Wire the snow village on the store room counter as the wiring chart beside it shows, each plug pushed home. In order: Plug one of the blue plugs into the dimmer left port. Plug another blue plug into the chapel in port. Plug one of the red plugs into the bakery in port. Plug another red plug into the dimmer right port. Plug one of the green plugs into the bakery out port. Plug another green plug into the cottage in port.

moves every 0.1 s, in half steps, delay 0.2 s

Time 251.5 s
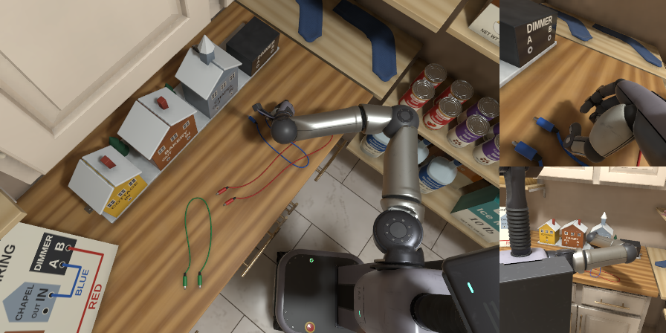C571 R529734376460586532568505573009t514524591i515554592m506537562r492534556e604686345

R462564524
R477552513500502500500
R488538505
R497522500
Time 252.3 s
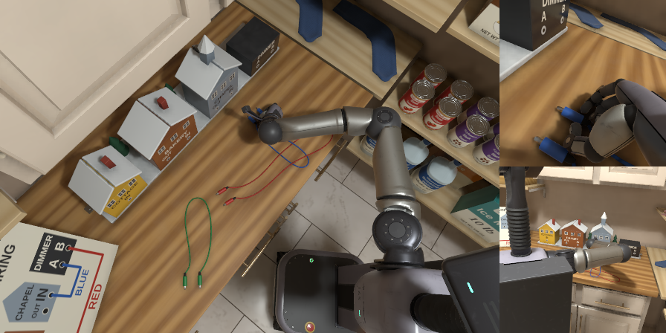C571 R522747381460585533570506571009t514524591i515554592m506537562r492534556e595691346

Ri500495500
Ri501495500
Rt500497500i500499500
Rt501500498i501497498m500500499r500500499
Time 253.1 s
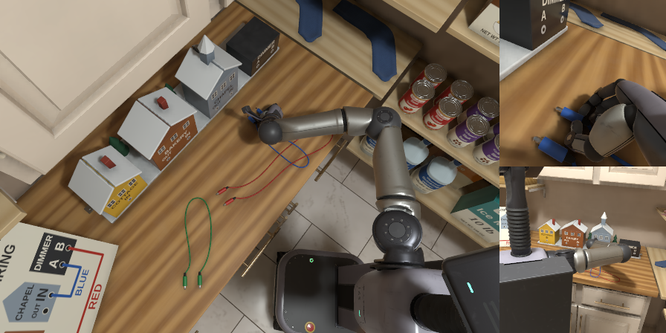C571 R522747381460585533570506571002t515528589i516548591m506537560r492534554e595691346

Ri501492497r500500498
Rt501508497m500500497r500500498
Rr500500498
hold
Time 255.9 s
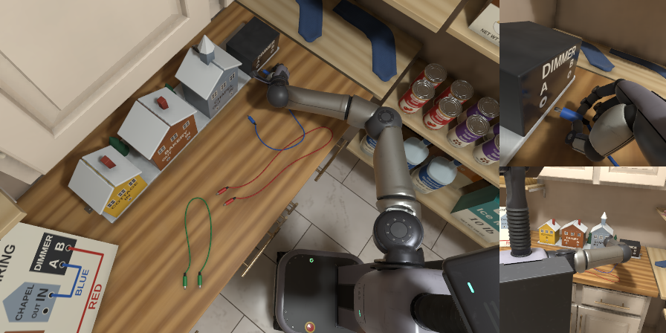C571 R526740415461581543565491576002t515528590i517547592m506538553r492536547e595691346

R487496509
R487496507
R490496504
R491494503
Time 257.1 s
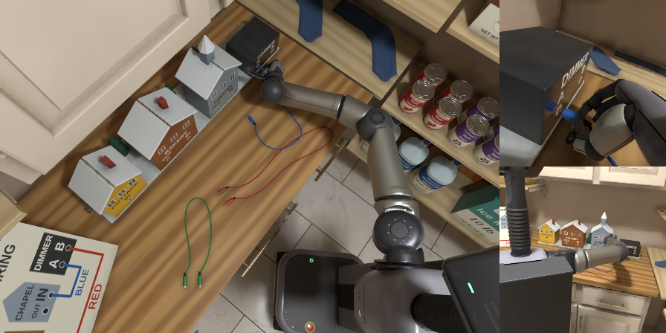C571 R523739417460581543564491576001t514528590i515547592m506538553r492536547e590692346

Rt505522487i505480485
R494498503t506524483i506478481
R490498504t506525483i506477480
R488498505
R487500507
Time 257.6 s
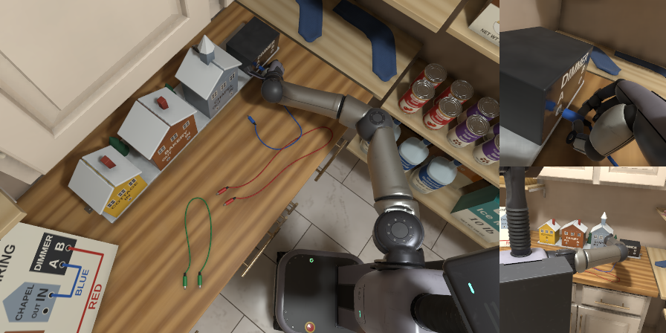C571 R523739417461581543564491576001t514529590i515547592m506538553r492536547e590692346

R484500507
R483500508
R480502508
R480502508
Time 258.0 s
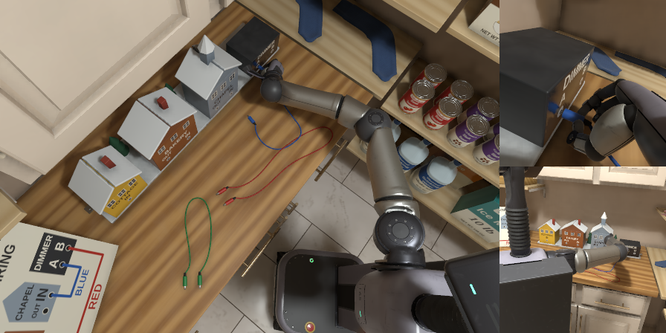C571 R522739418461581543565491576001t513529590i515547592m506538553r492536547e589693345

R483502505
R487500504t505525482
R491500503
R496500498
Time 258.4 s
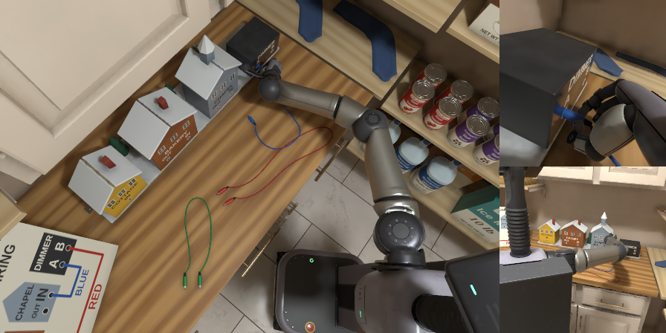C571 R521739418461581543565491576001t513529590i515547592m506538553r492536547e587693345

R502498496
R506498495
hold
Rt505523484i506478481m500500499
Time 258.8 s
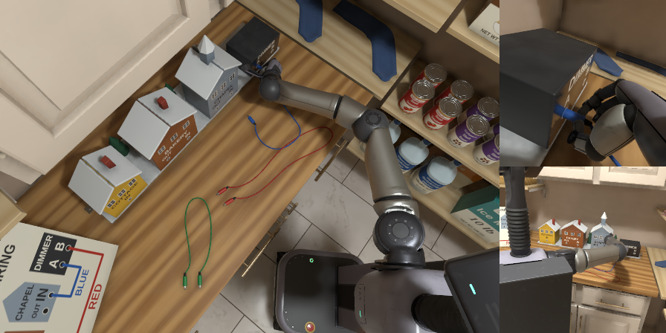C571 R521739418460581543565491576001t513529590i515548593m506538553r492536547e589693346

Rt504519487i505481485r500501499
Rt503517489i504483487
Rt504519487i505481485
Rt504521485i505479483
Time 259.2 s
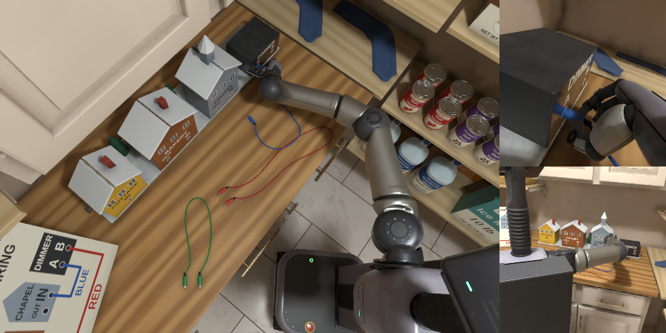C571 R521739418460581543564491576001t514529591i515547593m506538552r492536546e589693346

Rt503518489i504482487
Rt501507497i501493497
Rt500499500i500501500
Rt500498500i500502500
Rt500496500i500504500
Rt500496499i500504499
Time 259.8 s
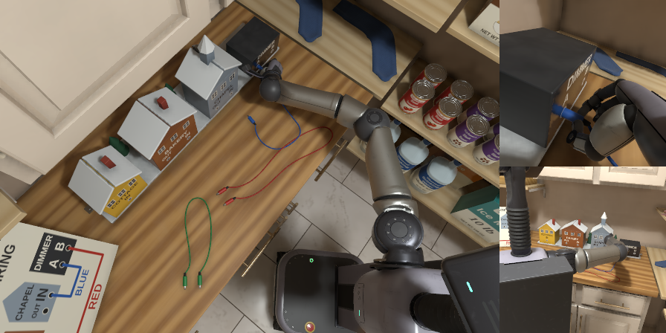C571 R521739418460581543564491576002t514528591i515548593m506538552r492537546e589692346

Rt500495500i499506499m500499504r500499504
Rt500498500i499504499m500498506r500498506
R502496496m500498506r500499505
R504488493m500500505r500499504
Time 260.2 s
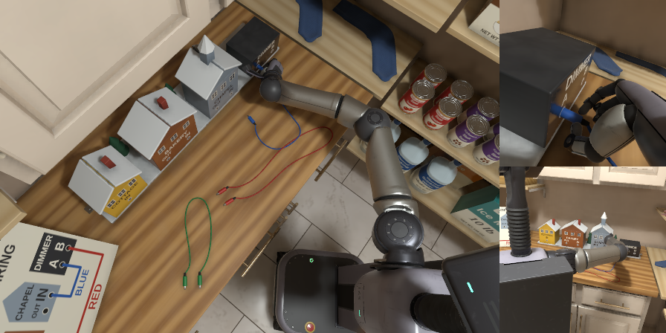C571 R522739418460581543564491576009t514523590i515554592m506537554r492536548e589692346

R512478486t501501500m500501504r500499504
R523458475
R534444463497502500500m500500502
R542434442496502501500
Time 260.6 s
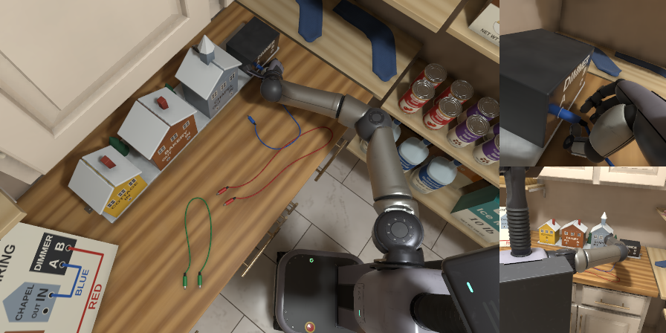C571 R523737417461581543565491576009t514524591i514555592m506536561r492534554e592691346

R542434422493504501500e567470492
R522448397490504501500e548474493
R497466377490506501500
R476488363489506500500
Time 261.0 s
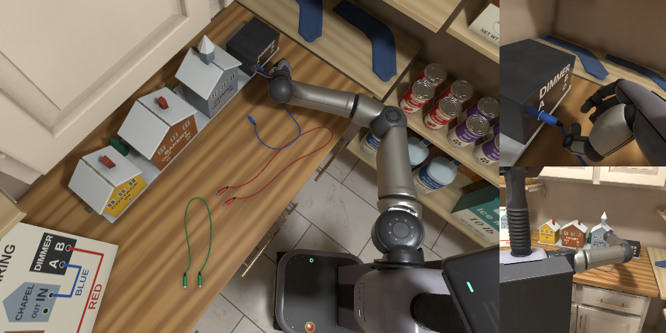C571 R529726406460582541566494575009t515524591i514555592m506536562r492534555e602687345

R465504360489506500500
R464524361489506500500
R465540369490504501500
R470548386491504503500
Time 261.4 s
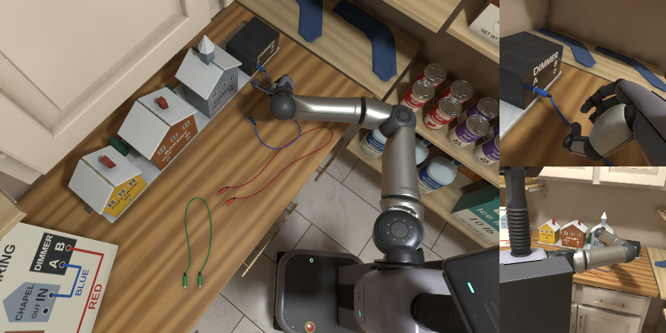C571 R526726385462584538568499573009t515524591i514555592m506536562r492534555e601687345

R476546407493504501500
R485532440
hold
R496506487
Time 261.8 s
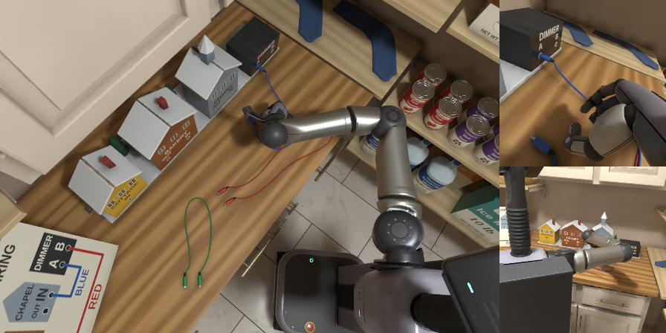C571 R522732371461585535570502572009t515524591i514555592m506536562r492534555e596689346

hold
hold
hold
R480524511500508500500
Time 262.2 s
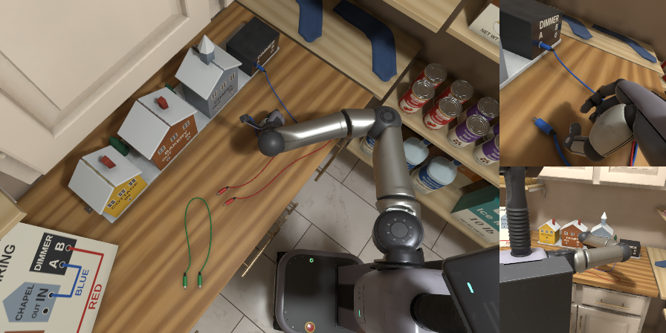C571 R521734368462586535570502571009t515524591i514555592m506536562r492534555e595690346

R461548523499516501500
R454564527499520501500
R460564524500518500500
R475550515
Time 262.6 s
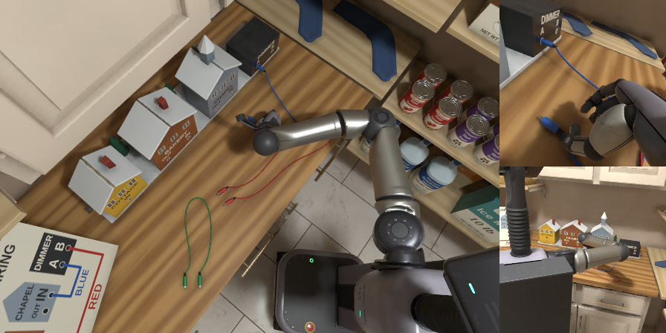C571 R517740371464586536574503567009t515524591i514555592m506536562r492534555e589692346

R490536507
R497520500
hold
hold
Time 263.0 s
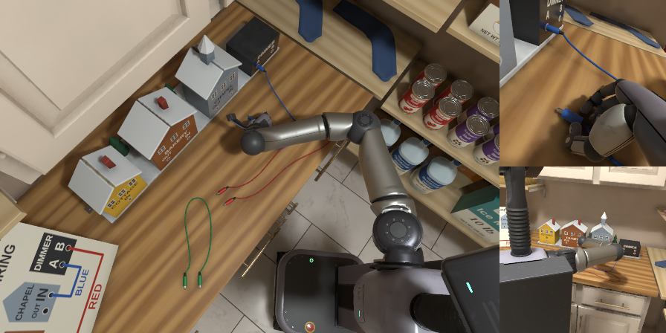C571 R514747373466586538577503563009t515524591i514555592m506536562r492534555e584695345

Rt500503500i501496500
Rt500504500i501495500
Ri501495500
Ri500495500
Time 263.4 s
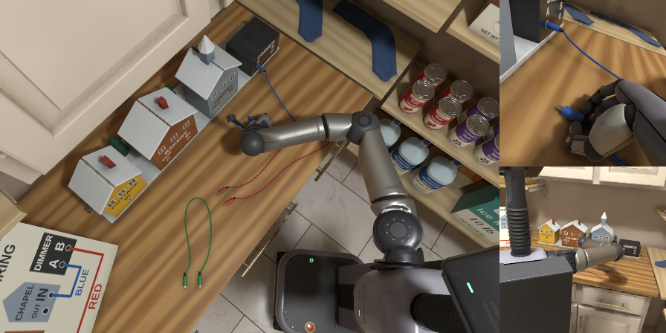C571 R514747373466586538577503563005t515526591i515552592m506536562r492534555e583695345

Rt500502500i500495500
Rt500498499i500499499
Rt500501498i501497498m500500499
Rt500505496i501494496m500500497r500500497
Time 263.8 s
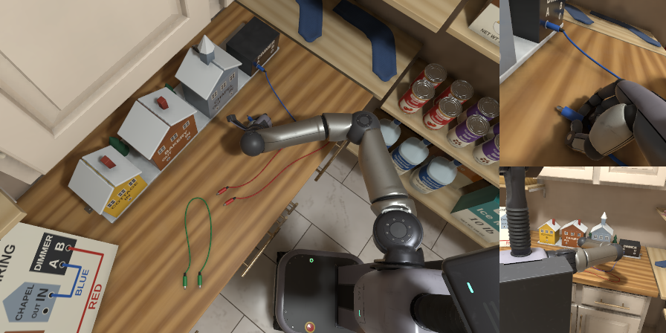C571 R514747373466586538577503563002t515527591i515548592m506536562r492534555e584695345

Rt501508496i502493496
Rt501507497m500500497
Rt501508497i501492496m500500497r500500498
Rr500500498
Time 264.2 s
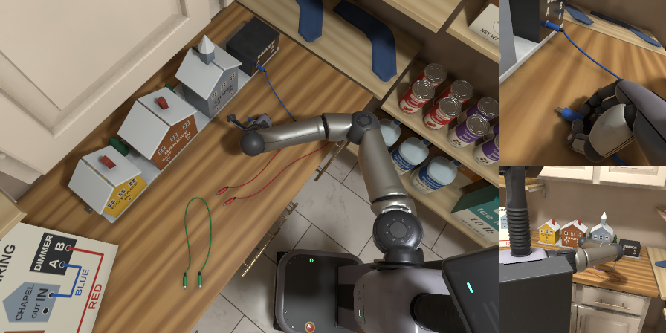C571 R514747373466586538577503563001t515528589i517547591m506536559r492534552e584695345

Rm500500497r500500498
Rt501509497r500500498
Rt501507497i502493497m500500497r500500498
R500496500t500504499i500496499r500501498
R500480500m500501499
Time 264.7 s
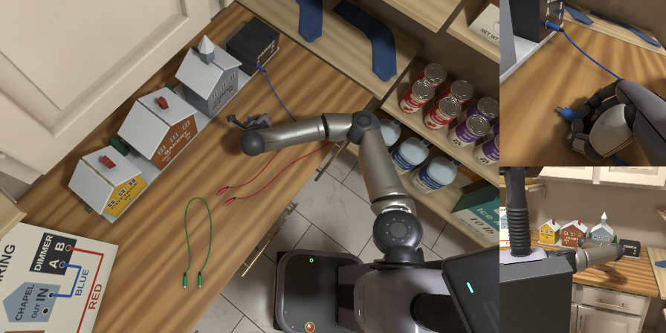C571 R514747373466586538577503563001t515528590i515547591m506536555r492534550e583695345

R498458504501498501500i500496498
R491432519507490499500r500501499
R482422536511480498500
R470442556517472495500i501496497
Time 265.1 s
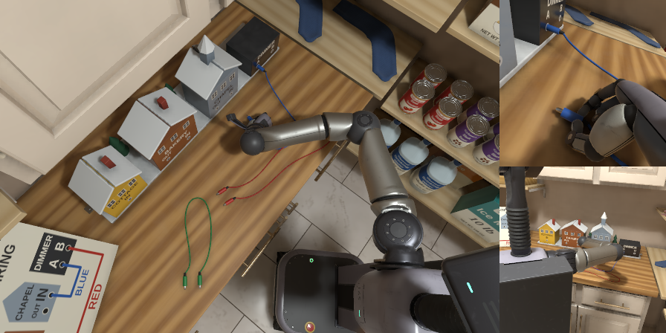C571 R514744373465586538577503564002t514528590i515547592m506537554r492535548e584694345

R462476568519468496500
R465508560517474495500t501506498i501494497m500501499
R473526539513480496500t501507497i501493497
R484524518t501508497i501492496
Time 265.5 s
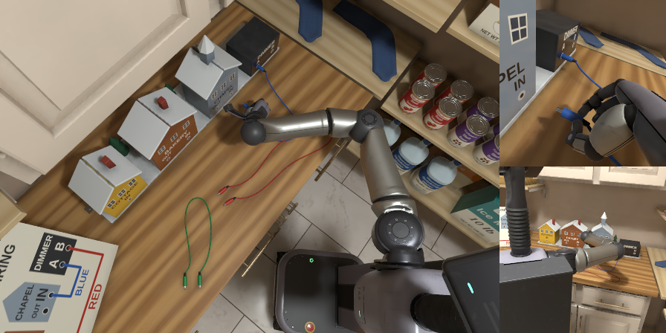C571 R509736382461583540567496574002t514528590i516547592m506537554r492536547e584693345

hold
R499504501501498501500t501509496i502492495
hold
hold
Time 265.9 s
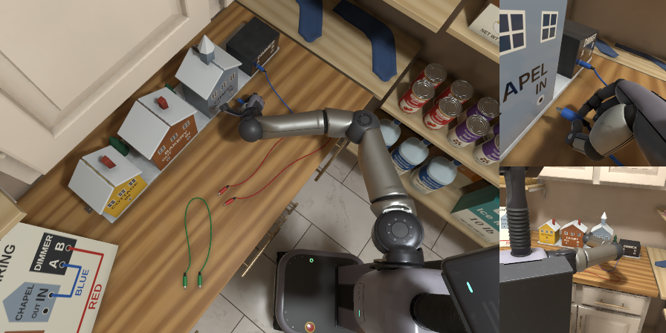C571 R506739386460582541562492578002t515528591i515547592m506538553r492536547e583694345

hold
hold
hold
hold
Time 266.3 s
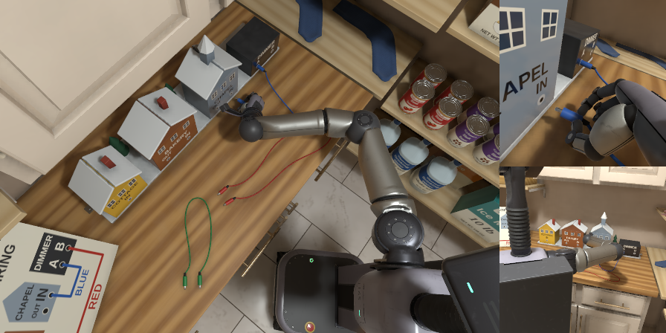C571 R506740386459582541562492578002t515528591i517547592m506538553r492536547e583694345

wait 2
R493496504503510500500t502510495i501490494
R484496509503518500500e464518490
R480498511503518500500
R480500511
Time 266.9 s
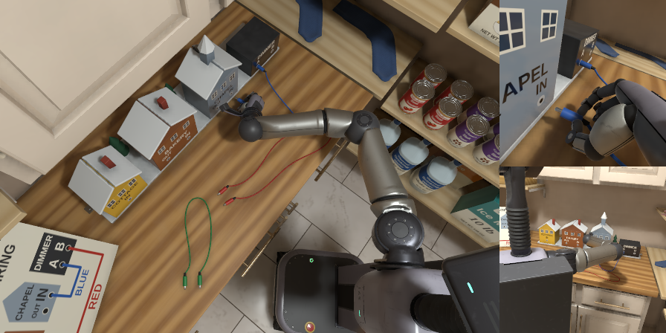C571 R505739387461581543565491575002t515528590i516547592m506538553r492536547e581695344

R484500509
R488498508
R490496507
R491494505
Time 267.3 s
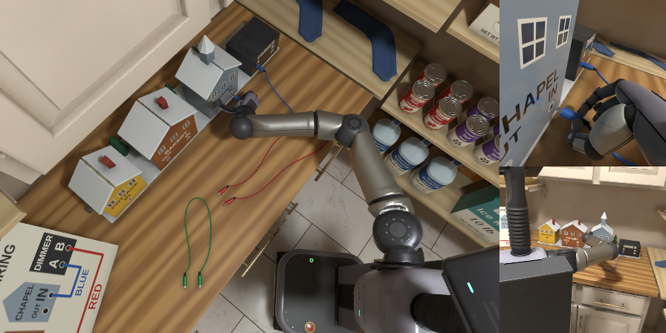C571 R503740389463581545569491572002t515528590i516547592m506538553r492536547e576697343

R493492504
R494492503
Rt503511495i502488493
Rt503512494i502488492
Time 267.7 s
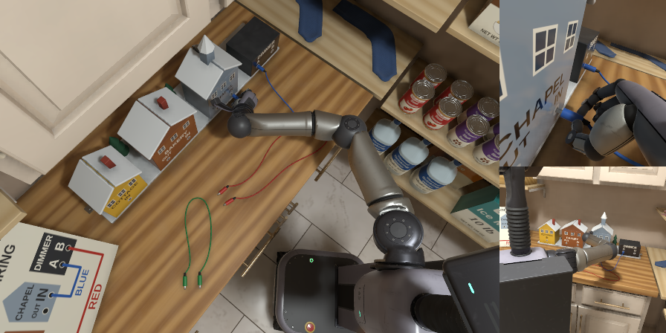C571 R501739389463581545569491572002t514528590i516547592m506538553r492536547e575697343

hold
hold
hold
hold
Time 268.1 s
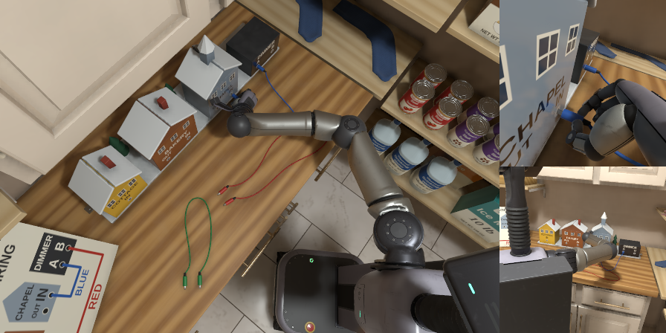C571 R501738390463581545569491572001t514528590i515547592m506538553r492536547e575697343

R500498500
Rt504518490i504483488
Rt505524484i506478481
R499498501
R496498504t505525483i506477480
R493500507
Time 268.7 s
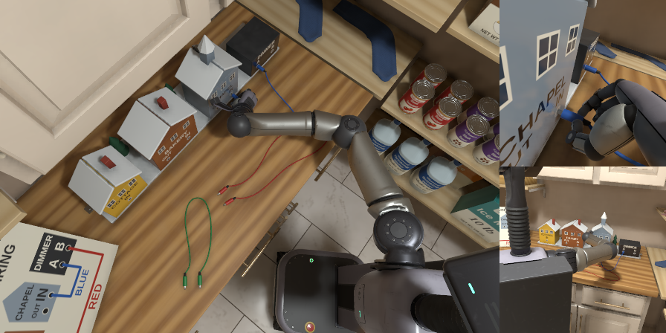C571 R501738389463581545569491572001t515528591i515547592m506538553r492536547e575697343

R490500507
R488500508
R487500509
R485502511
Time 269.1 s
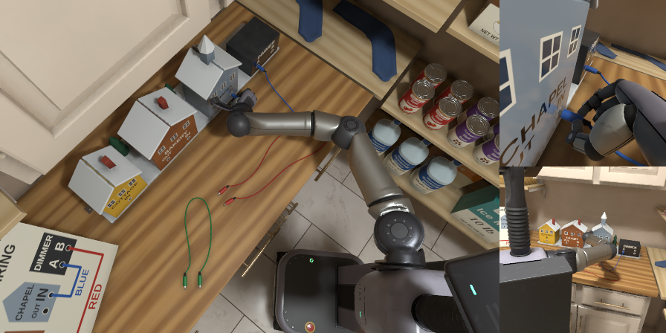C571 R501738390463581545569491572001t514529591i515547592m506538553r492536547e574697342

R483502511
hold
R487502507
R493500504
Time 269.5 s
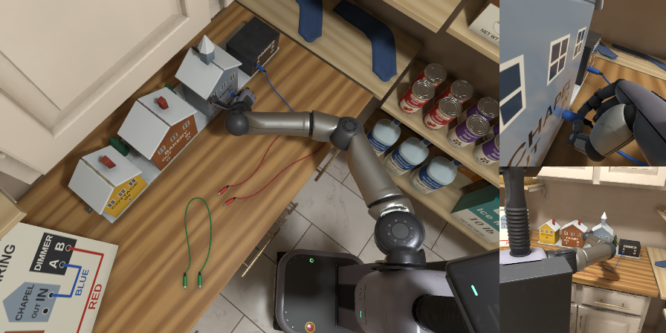C571 R499739391464581545569491572001t513529590i515547593m506538553r492536547e573698342

R496498501
R501498499
R504498496
R506498495
